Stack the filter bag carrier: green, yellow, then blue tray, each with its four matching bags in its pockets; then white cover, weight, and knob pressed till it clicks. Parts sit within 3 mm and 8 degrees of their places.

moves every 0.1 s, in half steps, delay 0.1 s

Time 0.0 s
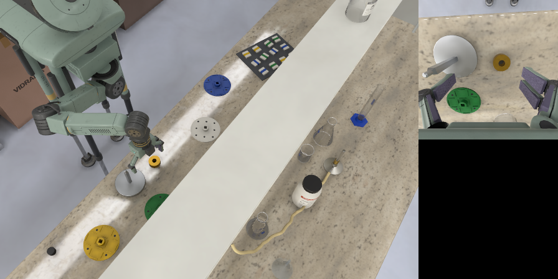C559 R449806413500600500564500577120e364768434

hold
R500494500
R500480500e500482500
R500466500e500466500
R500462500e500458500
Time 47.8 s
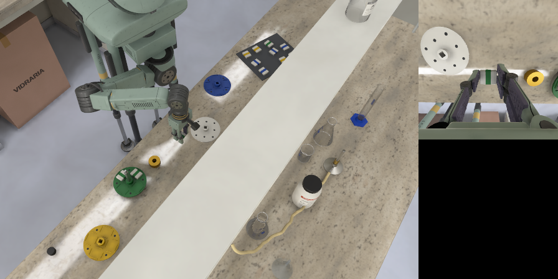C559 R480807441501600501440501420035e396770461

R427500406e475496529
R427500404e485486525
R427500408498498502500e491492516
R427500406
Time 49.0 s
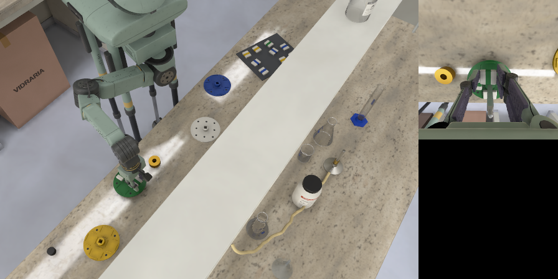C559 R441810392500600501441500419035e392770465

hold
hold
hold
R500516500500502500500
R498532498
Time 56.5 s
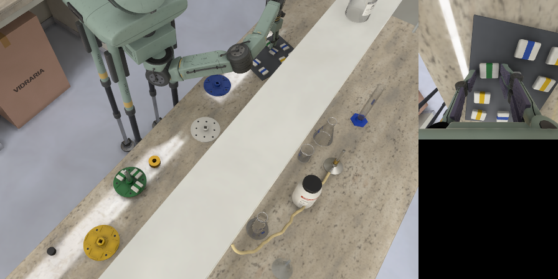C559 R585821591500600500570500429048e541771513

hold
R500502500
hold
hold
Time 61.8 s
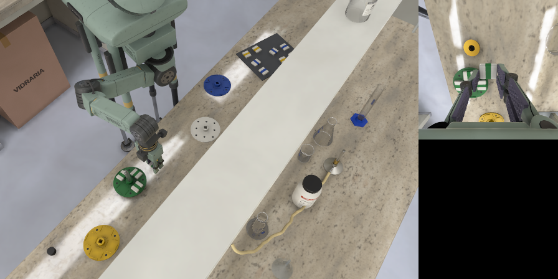C559 R455798403500600501579501439035e396768463

R440510434498498500500
R444518450
R440526465
R439532481
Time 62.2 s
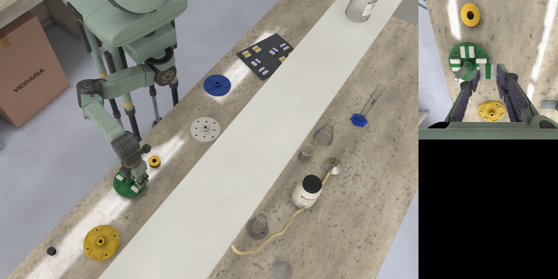C559 R442800389501600501580500440035e397767461

R438538494
R444540507
R452538513
R466526513
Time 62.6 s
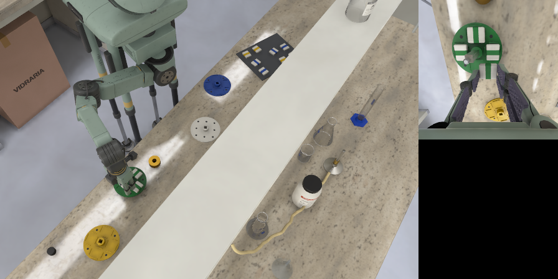C559 R430807387501600500580500439035e392772465

R481516510
R493508505
hold
R498500500
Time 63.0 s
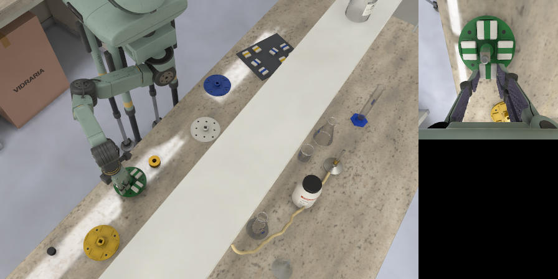C559 R425811389500600500580500439035e388774468

hold
hold
R500514500500498500500
R498528500
R498534500
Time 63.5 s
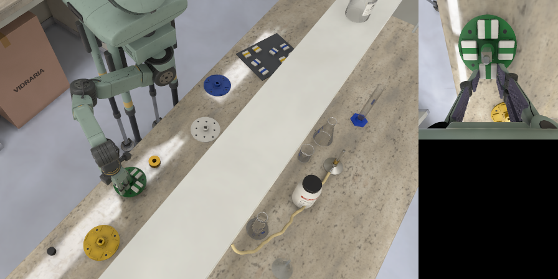C559 R425813389500600500580500440035e388774468

R500526500
R500518500
R500510500500500500513
R500504500
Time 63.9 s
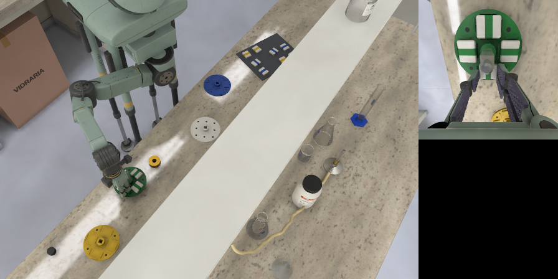C559 R424818389500600500580500440035e386777469

R500502500
hold
hold
hold
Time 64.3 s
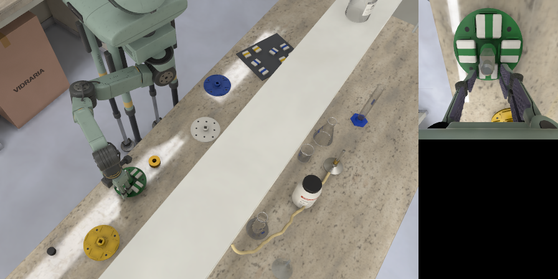C559 R424818389500600500580500440048e386778469

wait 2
R500486500
R503474495
R512464479500504500500
R521466459500512500497
R537470436500530500500
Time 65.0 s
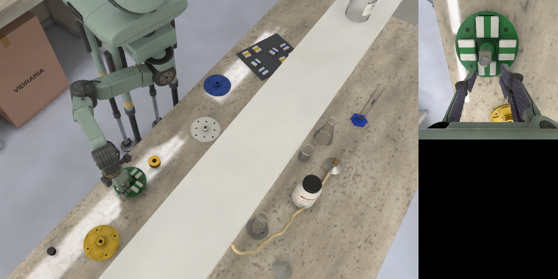C559 R426813387500600500579500439048e391774465

R548476420498546502500
R554484412498552502500
R551492417498548500500
R542496433498532500500
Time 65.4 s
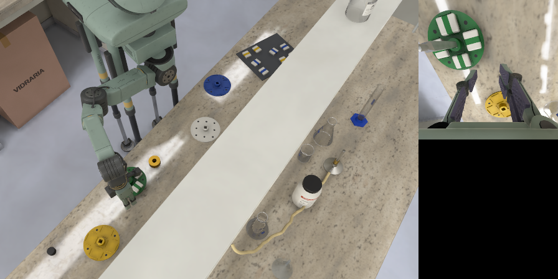C559 R434809373500600501561501420045e403772454

R528498454
R512500477
hold
hold
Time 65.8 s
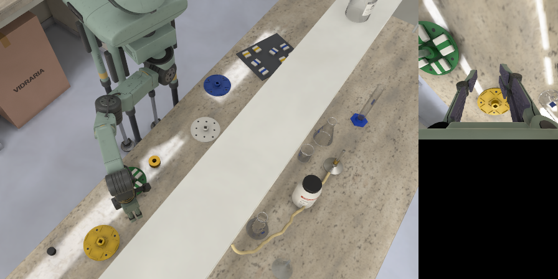C559 R440808363500600500549500413045e416771446

R500500500
B500499500
B500495499
B501487498
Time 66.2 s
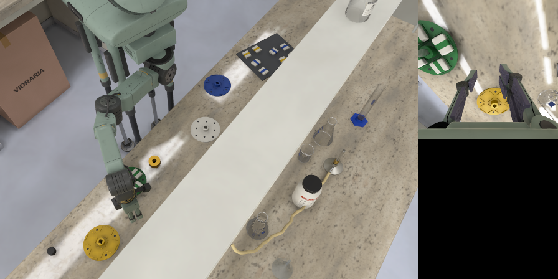C559 R440808363500600500549500413045e416771446

B502478496
B503471494
B504465493
B504462493
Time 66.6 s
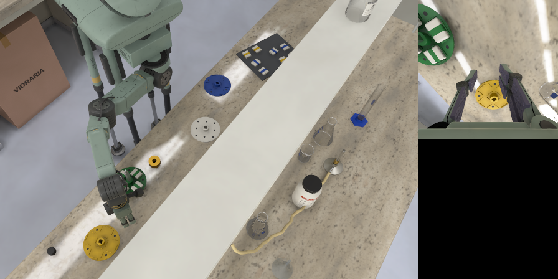C559 R433808357500600500548500412045e409771441

B504461493
B503464493
B503468494
B502474495
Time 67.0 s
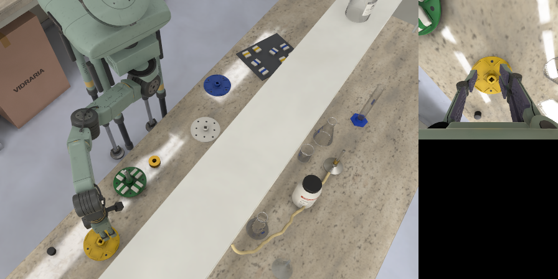C559 R417808346500600500546500411045e395771430

B501483496
B501493498
hold
hold
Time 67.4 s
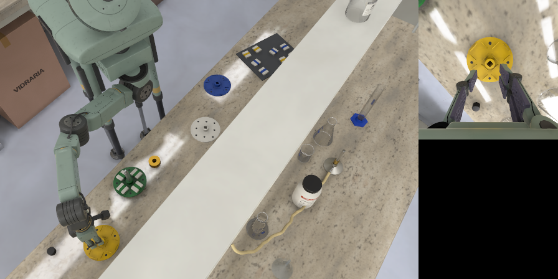C559 R409808340500600500545500411045e388772425

hold
hold
hold
hold
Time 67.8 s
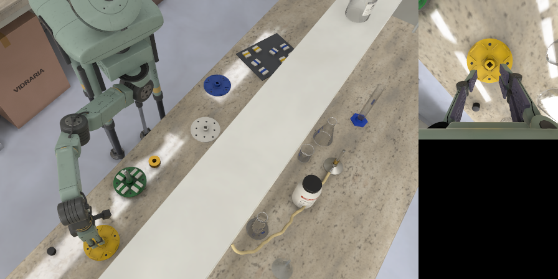C559 R410808340500600500545500411045e389771425

R504524499
R506550499
R506562497
R504556497500500500477
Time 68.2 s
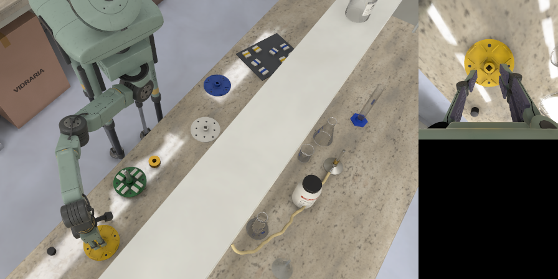C559 R411814340500600500545500411045e387774425

R502540500
R500524500
R500508500
R500502500
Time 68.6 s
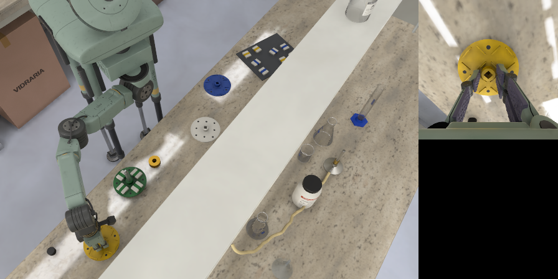C559 R411822340500600500545500411029e385778425

hold
hold
R500486500502500498495
R500468500
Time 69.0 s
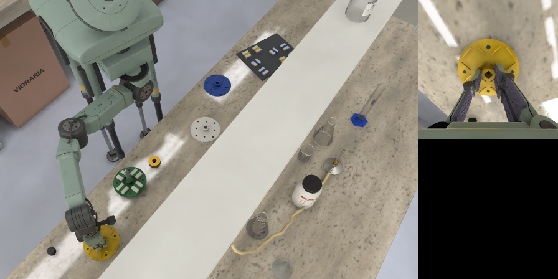C559 R411822340500600500545500411027e385778425

R502444502500500500500
R505428505
R509420513500504500500
R514424520500506500500
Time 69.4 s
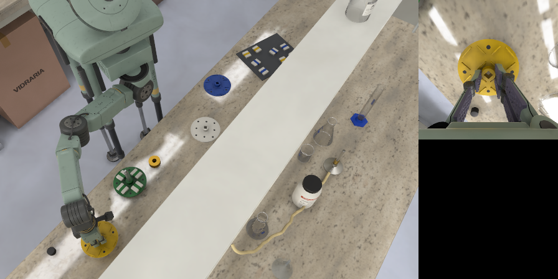C559 R411810340500600500545500411027e388773425

R521434526500508500500
R527442534500508500500
R534450540500508500500
R538456548502508500500
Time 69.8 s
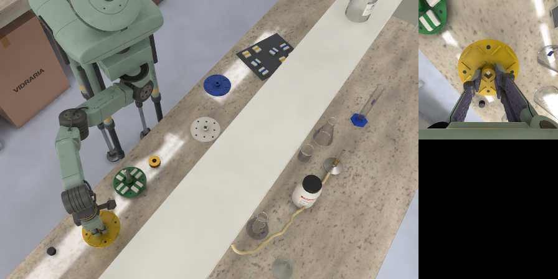C559 R416796346500600499540499408027e389766427

R543464555502510500500
R551470562502510500500
R559478572500510500500
R561486576502512500500e477496519
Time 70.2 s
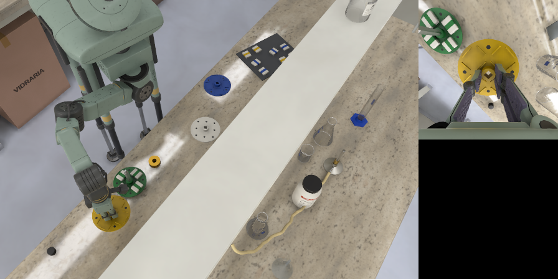C559 R426789358500600500534500406027e385761431

R567492583502512500500e480502514
R570496586502512498500e483506509
R572500588502514498500e487504509
R575500592502514500500e494504501
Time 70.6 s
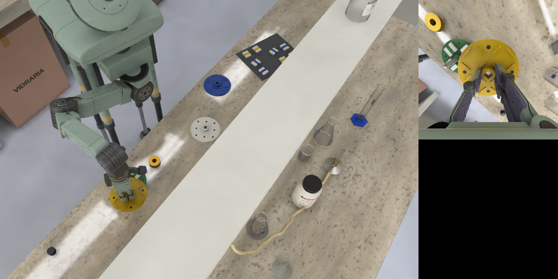C559 R439788375500600499526499403027e381760435

R575500592502514500500
R572500588502512500500e507500495
R564500577502508498500e511500492
R555502565502504498500
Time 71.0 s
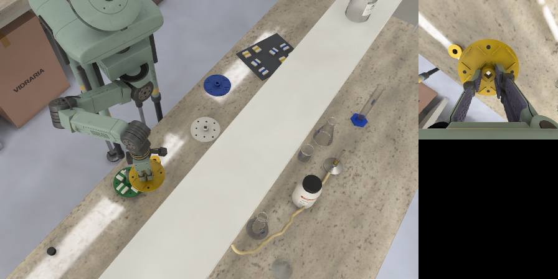C559 R454788394499600499517499401027e381760436

R539500545
R524500528
R511500514
R505500505
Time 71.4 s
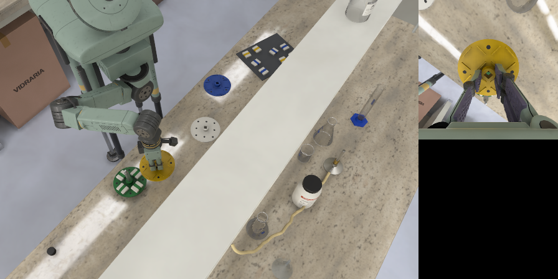C559 R461788402500600500515500401027e383759435

R502500502
hold
R500500500
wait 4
R475500497
R448500494
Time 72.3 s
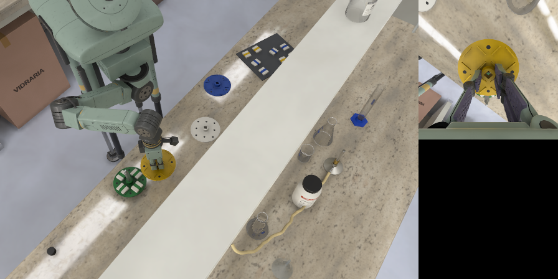C559 R461788402500600500516500401027e383759435

R421500491
R410500489
R408500489500502502500e448510547
R408500489e452494558
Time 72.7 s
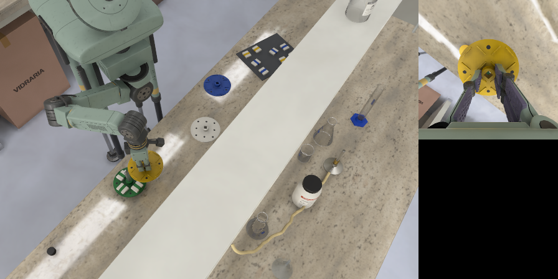C559 R448788401501600500516500401027e374763440

R427506492e463494550
R446516494e472506532
R471524497
R489524498
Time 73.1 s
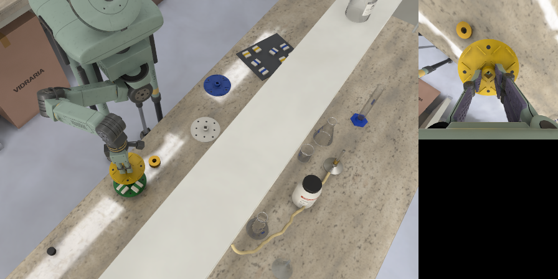C559 R432790399500600500515500401027e366763449

R498526500
R500526500
R500528500
R502534500
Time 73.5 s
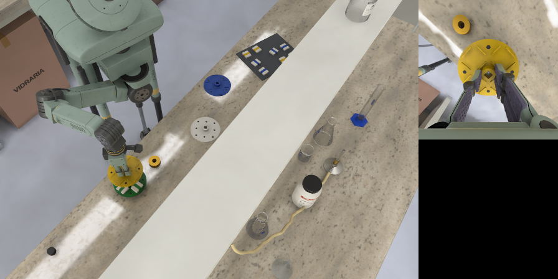C559 R431795399500600500515500401027e364766450

R502554500e489514506
R500570500e487504517
R498566500e487502517
R500550500e489510508
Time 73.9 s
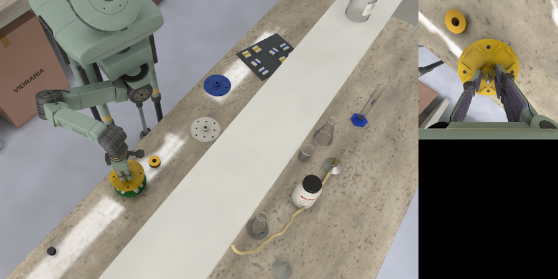C559 R431806399500600500515500401027e362768451

R500532500500500498500e494512501
R500518500500500498521
R500506500500500500500
hold
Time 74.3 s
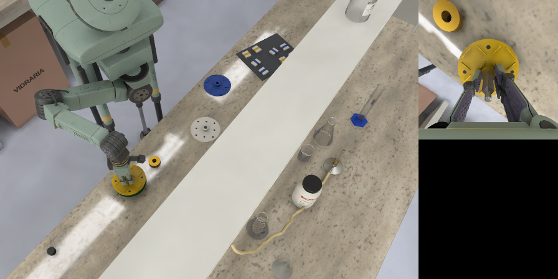C559 R431813399500600500515500401027e360770452

R500500500
hold
hold
hold
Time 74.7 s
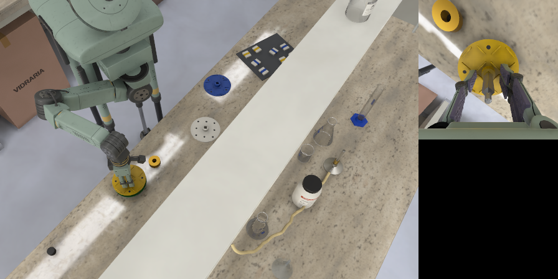C559 R431814399500600500515500401048e360770452

hold
R500486500
R500468500
R502438502
R505416503
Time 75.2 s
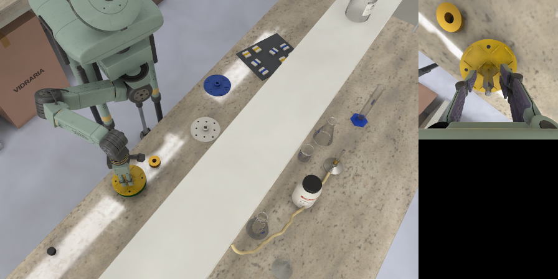C559 R431809399500600500515500401048e361769452

R510410510e520466496
R520420519e520478488
R530444529e519490482
R540466537e517496481
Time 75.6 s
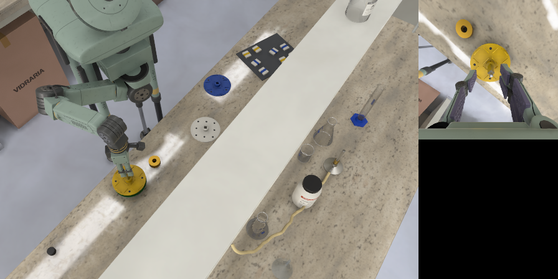C559 R433792401500600500515500401048e364762452

R552490549e516500479
R562504557
R560520556
R552532549
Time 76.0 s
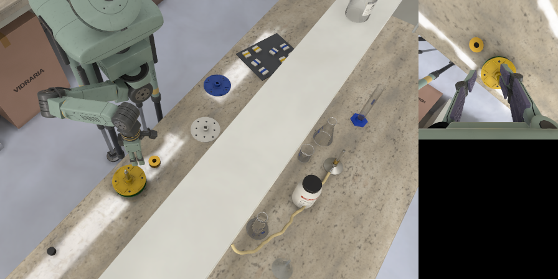C559 R446791413500600500515500401048e368761447

R540546537
R528554527
R515552515
R507542507
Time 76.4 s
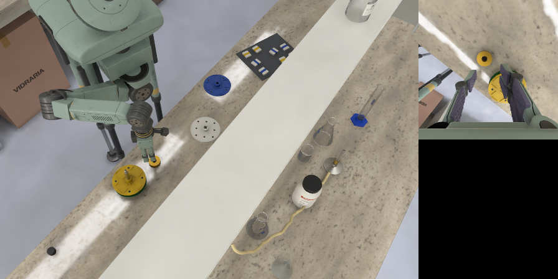C559 R452800419499600500515500401048e369762446

R502522502
hold
R500500500
hold
B500501500
B498504503
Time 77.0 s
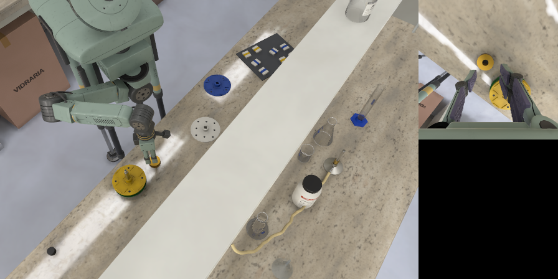C559 R452804419500600500515500401048e368764445

B494511507
B488519513
B484527518
B480532522
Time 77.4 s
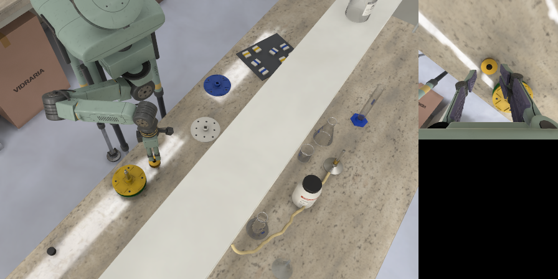C559 R456804424500600500517500401048e372764449

B478537525
B476539527
B475540527
B476539527
